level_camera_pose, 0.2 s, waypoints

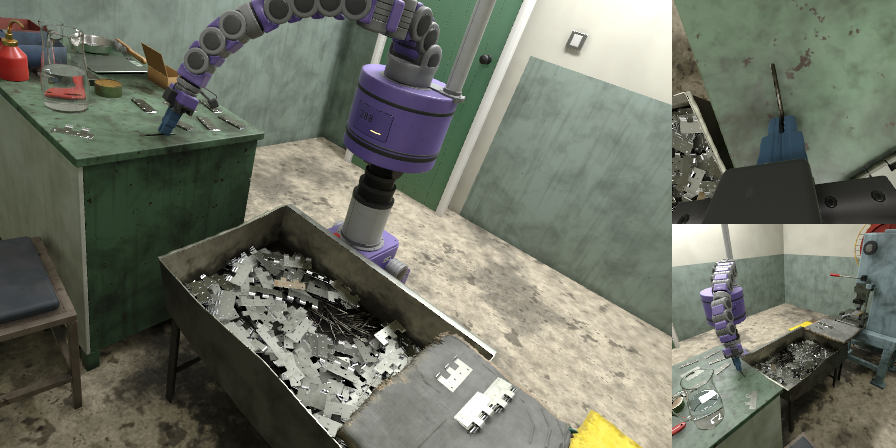R -366 547 1252, -32 91 -27, -63 1 78, 3. Base. Camera 1344, 13 50 86, 97 -24 0
R409637563468591473437501578003 B500500500

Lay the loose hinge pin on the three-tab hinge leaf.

R409634563468591473437501578000
